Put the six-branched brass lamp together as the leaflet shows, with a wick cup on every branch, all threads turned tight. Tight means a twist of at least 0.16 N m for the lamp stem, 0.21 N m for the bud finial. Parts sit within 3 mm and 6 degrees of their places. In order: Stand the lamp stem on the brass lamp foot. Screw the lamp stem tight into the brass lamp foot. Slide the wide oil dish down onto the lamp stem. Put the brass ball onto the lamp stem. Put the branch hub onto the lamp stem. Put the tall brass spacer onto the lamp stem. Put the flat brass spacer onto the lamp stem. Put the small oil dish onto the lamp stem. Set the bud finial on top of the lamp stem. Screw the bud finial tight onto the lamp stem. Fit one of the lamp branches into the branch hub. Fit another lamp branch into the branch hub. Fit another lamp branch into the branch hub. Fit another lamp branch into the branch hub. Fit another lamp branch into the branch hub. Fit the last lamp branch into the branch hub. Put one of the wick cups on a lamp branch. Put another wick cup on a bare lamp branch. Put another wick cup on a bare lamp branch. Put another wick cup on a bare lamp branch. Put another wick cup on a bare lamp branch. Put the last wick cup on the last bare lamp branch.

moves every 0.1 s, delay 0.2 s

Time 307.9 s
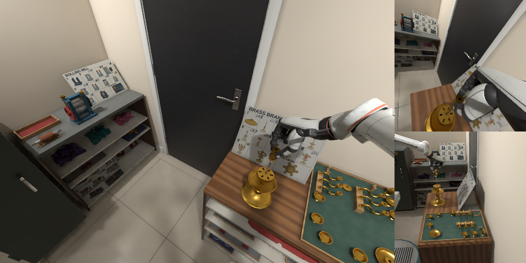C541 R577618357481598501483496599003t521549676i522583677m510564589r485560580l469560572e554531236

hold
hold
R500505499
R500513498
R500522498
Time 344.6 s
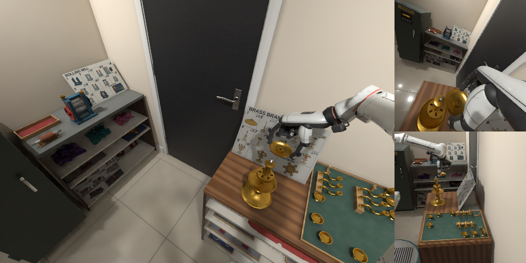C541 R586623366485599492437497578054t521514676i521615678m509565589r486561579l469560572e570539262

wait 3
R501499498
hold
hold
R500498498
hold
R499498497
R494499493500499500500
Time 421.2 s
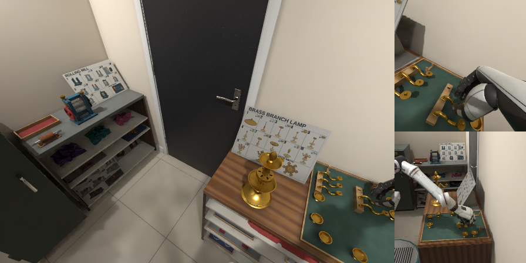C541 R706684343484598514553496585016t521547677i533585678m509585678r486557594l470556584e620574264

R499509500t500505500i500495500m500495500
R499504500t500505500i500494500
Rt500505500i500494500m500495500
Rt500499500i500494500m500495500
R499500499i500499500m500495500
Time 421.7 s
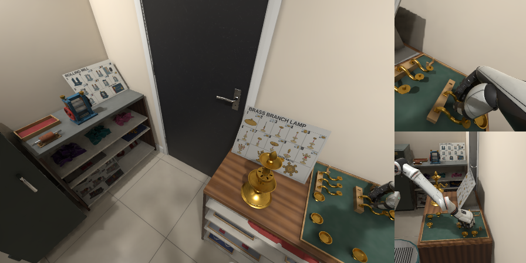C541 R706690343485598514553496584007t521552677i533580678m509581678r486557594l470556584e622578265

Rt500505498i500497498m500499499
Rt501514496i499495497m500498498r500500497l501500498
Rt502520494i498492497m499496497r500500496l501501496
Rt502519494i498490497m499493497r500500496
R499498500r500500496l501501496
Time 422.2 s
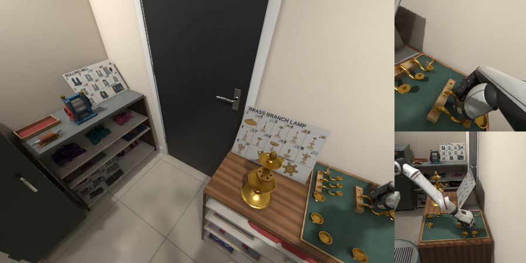C541 R706690343485598514553496584004t521553676i534578678m509578678r486558592l470556583e622578265

Rr500500496l501501497
R499493500m500493496r499500496l500501497
R499488500r499501496l500500497
R499484500r500501496l500501497
R497482501500499500500
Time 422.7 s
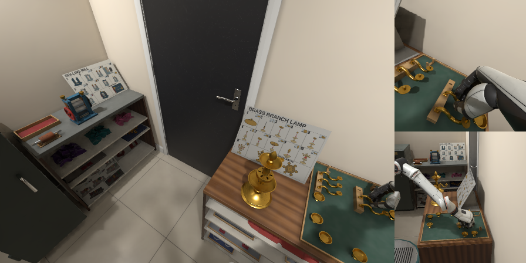C541 R706689343485598514553496584003t521553676i534577678m509578677r486558586l470558577e622577265

R493476504500496499500m499493497r500501497l500501497
R488471507500492497500
R478468514499488497500r499502498l500501498
R468467520499485497500
R462469524499482497500
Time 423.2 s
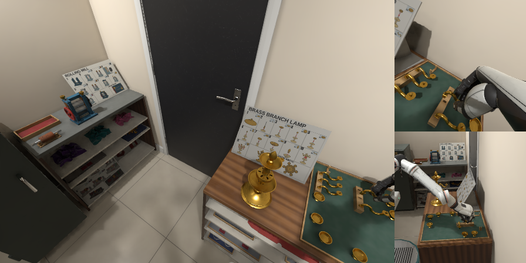C541 R703677345487598513546494588003t521553676i534577678m509579677r486559581l469559573e618572264

R459472525498480498500r500502499
R457475526498478498500
R456477526499476498500
R455479526499475498500
R454480527498475498500
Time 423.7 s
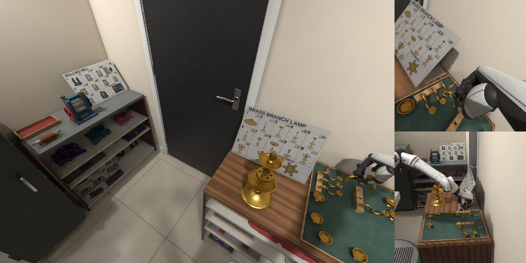C541 R682662358491599506511495599003t521553676i534577678m509579677r486561580l469560572e610564268

R454482526498475498500
R453482526499474498500
R452484525499473498500
R451485525499473498500
R452486524499473498500
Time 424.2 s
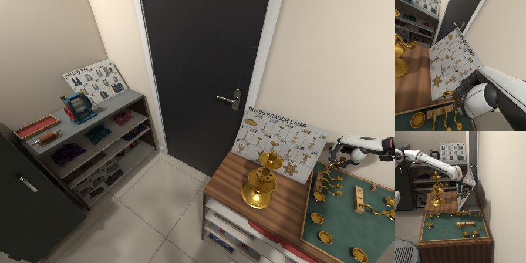C541 R658652372496600500464499593003t521553676i534577678m509579677r486561580l469560572e603563275

R452487523499474499500
R450488523499474499500
R450489522500475499500
R450490521500475499500
R451491519500476499500
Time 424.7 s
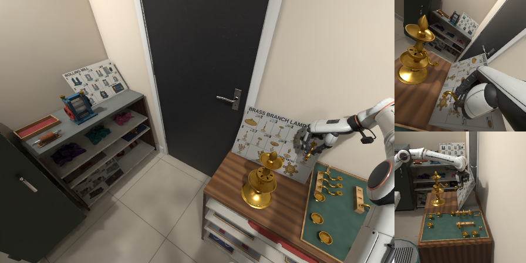C541 R632645385503600498424503564003t521553676i534577678m509579677r486561580l469560572e597566286

R449492518500478500500
R448492517499479500500
R447494514499479501500
R448496510499480501500
R446498505498481502500t503517495i497490496
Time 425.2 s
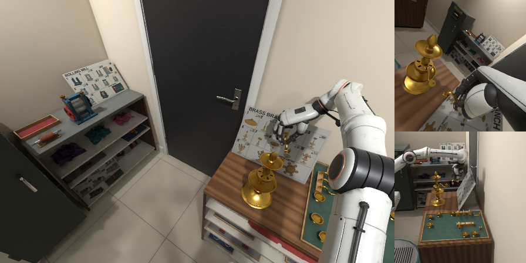C541 R605641395506600501404506526003t521553676i534577678m509579677r486561580l469560572e588573298

R449501498496484502500
R457507488494487503500
R466510479491490505500
R480511474490494505500
R491510474491497505500
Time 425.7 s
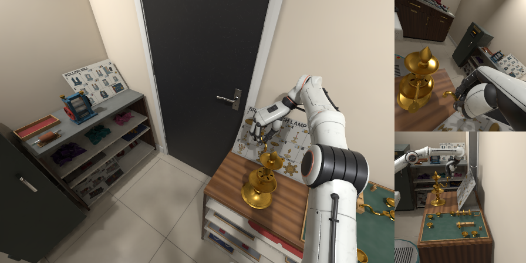C541 R578642394503600496400503495003t521553677i533577678m509579677r486561580l469560572e578577305

R497508478493499504500
R500506483494500503500
R501503490
R501501495498500501500
hold
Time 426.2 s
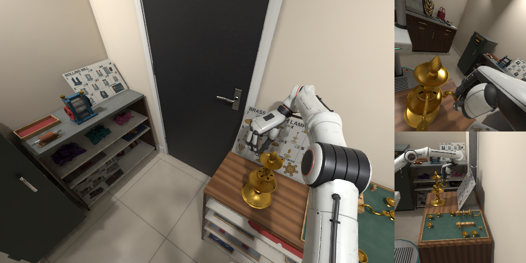C541 R574647383497599483401496491003t521553677i533577678m509579677r486561580l469560572e576575304

hold
hold
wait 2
R501499498
R502499497
hold
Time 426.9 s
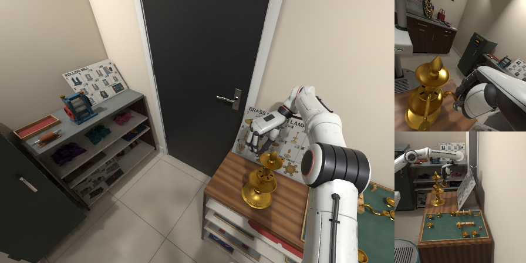C541 R574647382497598482401495491003t521553677i533577678m509579677r486561580l469560572e576576304

hold
hold
R501499492500502499500
R502499486501503499500
R502498483501503499500
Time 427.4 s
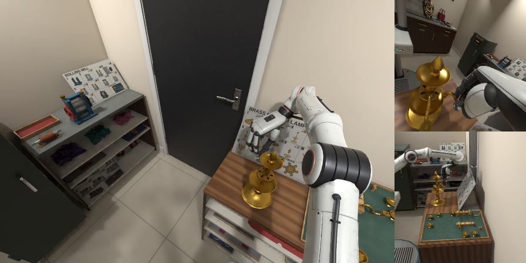C541 R574647382497598482400495491003t521553677i533577678m509579677r486561580l469560572e577575304

R502499485501503499500
R501500490
R500500494
R499501497
R499501498
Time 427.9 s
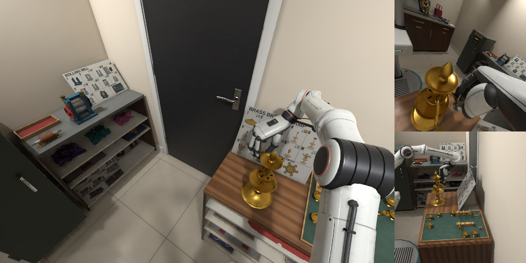C541 R575648375498599484400497496003t521553677i533577678m509579677r486561580l469560572e576566297

R499501498
R499501498
R499501498
R500501498
R501500498
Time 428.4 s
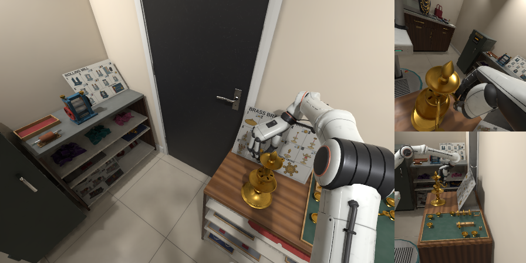C541 R575649375498599483400497496003t521553677i533577678m509579677r486561580l469560572e576565297

R502500498
R501501498
R500502498
hold
hold
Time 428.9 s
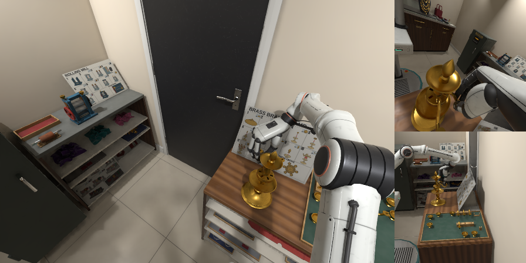C541 R575650375498599483400497496003t521554677i533577678m509578677r486561580l469560572e576565297

hold
R501501498
R501503498
R500504498
R500503498t503513496i499492497m500494497
R501502498t501504499i500497499m500498499
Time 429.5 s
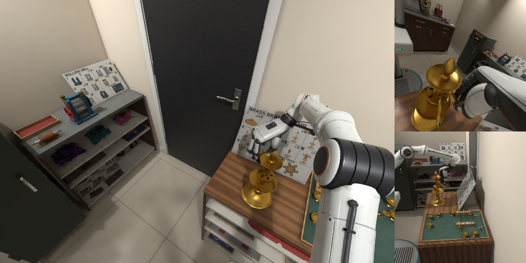C541 R575652375498599483400497496003t521553677i533577678m509578677r486561580l469560572e576566297

R501501498t500499500i500501500m500501500
Rt500499500i499502500m500501500
Rt500499500i499502500m500502500
Rt500498500i500502500m500503500
Rt501495500i500507500m500506500r500499502l500499502
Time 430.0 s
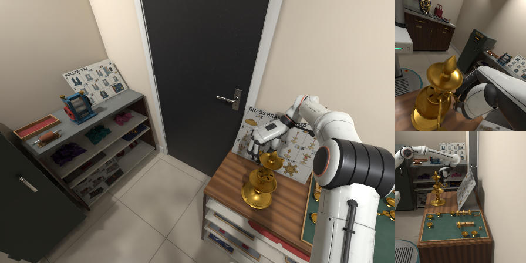C541 R575653375498599483400497496007t521551677i533579678m509580678r486561580l469560572e576566298

Rt501493500i500509500m500507500r500500505l500500504
Rr500499506l500498505
Rr500499504l501497508
R500496499r500496506
R500488499r500497505l500500504
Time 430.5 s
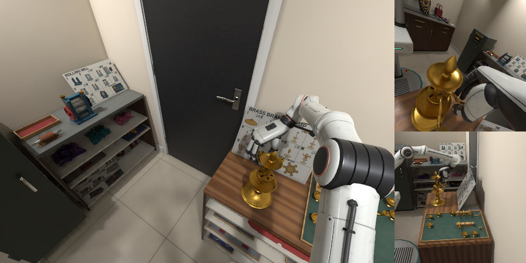C541 R575653375498599483400497496023t521544677i533589678m509588678r486560585l469558577e576566298

R501478500500501499500t500503499i500498499r500498506l501499503
R503467505500503500500t500507499i500496499m500498500r500500502l501500501
R511463509500507500500t500501500i500499500m499500500r500500503l501499502
R529470511500512500500t500503500i500499500m500498500r500500501l501500500
R545484509500515500500t500498500m500499500r500500501l500500501
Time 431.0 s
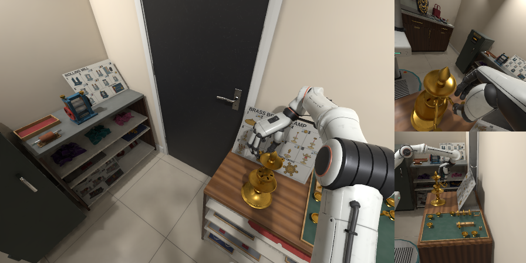C541 R576642377498599484400497499017t522548676i533586678m509587678r486557592l470556584e576565297

R554498503500518501500
R555505496500521500500
R556510491500523500500
R555512488501524500500
R554513485501525499500
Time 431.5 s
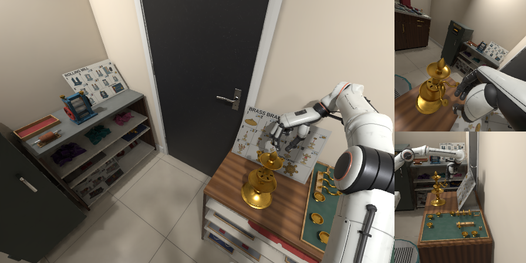C541 R601637379492598484405497532018t521547676i533586678m509586678r486557593l469556585e587569295

R553513483501526499500
R552514481501527499500
R552515480501528499500
R552515477501529499500
R550515476501529499500
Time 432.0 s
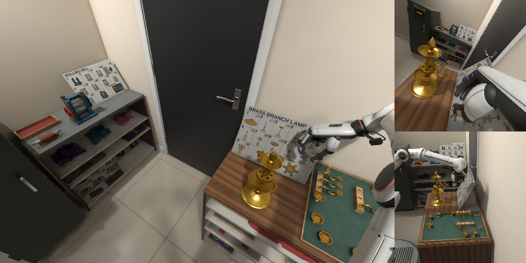C541 R629645372485598489431497572018t521547676i533586678m509586678r486557593l469556585e597565284

R548515474501529499500
R549515473501529499500
R548514471501528499500
R547515470500528499500
R545516469500527499500
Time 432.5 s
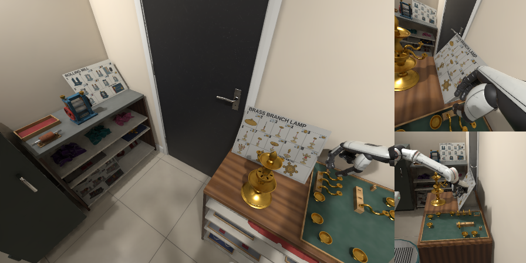C541 R656653360480598499479496598018t521547676i533586678m509586678r486557593l469556585e603559271

R544516469500525498500
R543517468500524498500
R542518469500523499500
R539520471500520499500
R535521473500517498500
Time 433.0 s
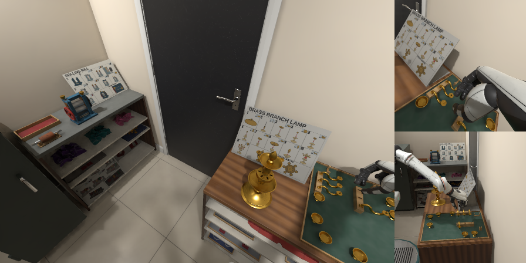C541 R681662344481598509526497596018t521547676i533586678m509586678r486557593l469556585e607557262

R530521478500513498500
R524521483500510498500
R517518489499507499500
R511513493499505499500
R506507496
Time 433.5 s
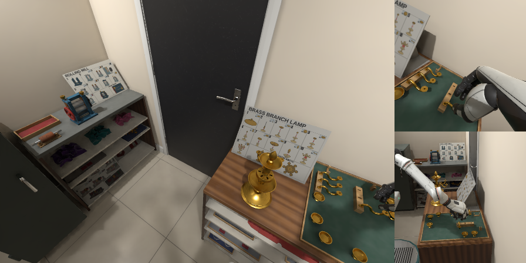C541 R698673334484598514550496587018t521547676i533586678m509586678r486557593l469556585e613562258

R501503497500502499500
R499500499500501499500
hold
hold
hold
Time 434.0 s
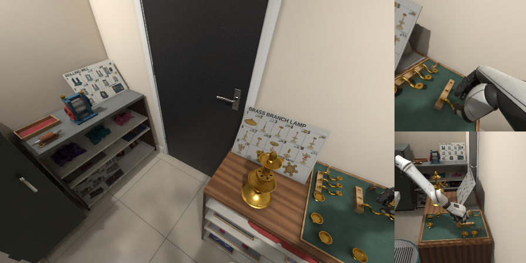C541 R700676332485598514553496585018t521547676i533586678m509586678r486557593l469556585e615564258

hold
hold
R498499500
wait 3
R499508500
R499517500
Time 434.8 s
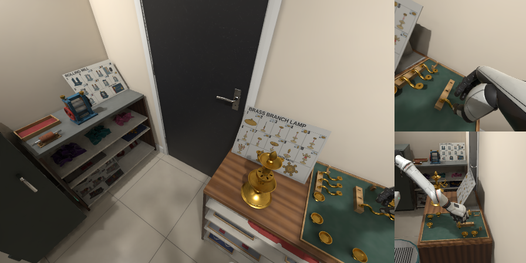C541 R700676332485598514553496585018t521547676i533586678m509586678r486557593l469556585e614563258

R498523500
R499521500500501500500
R499519500
R499515500t500501500i500498500m500498500
R499508500t500504500i500496500m500495500
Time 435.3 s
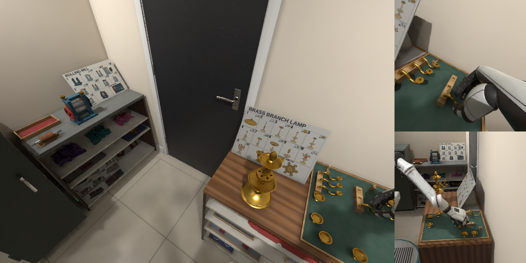C541 R700686333485598514554497584018t521547676i533586678m509586678r486557593l469556585e617567259

R499504499
Ri500496500m500495500
Rt500503500i500496500m500495500
R499499500i500496500m500495500
Rt500503500i500496500m500498500
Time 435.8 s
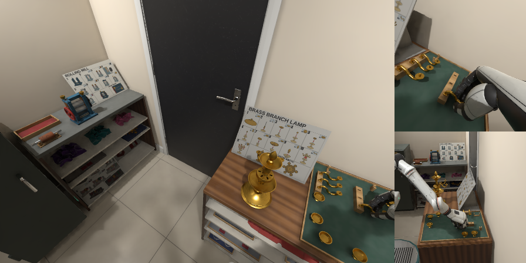C541 R700690333485598514554497584009t522550676i533581678m509580678r486557593l469556585e619570260

Rt500498500i500495500m500501500
Rt500503499i500499499m500497499
Rt501510497i499497498m499494497r500501497l501500497
Rt501517495i498494497m499492496r500500496l501501496
R499498499t502517494i498493497m499492496r500500496
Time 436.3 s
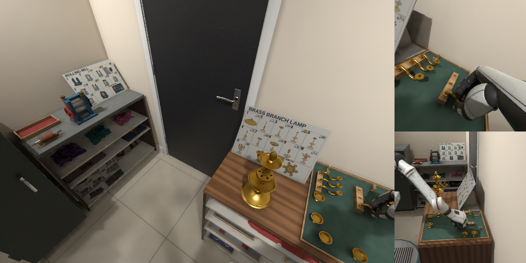C541 R700690333485598514554496584006t522551676i534578678m509578678r486557593l469556585e619570260

R499493499t502516495r500500496l501501496
R499488500r500500496
R499484500r500501496l501501497
R497483500r499501496l500501497
R490480500
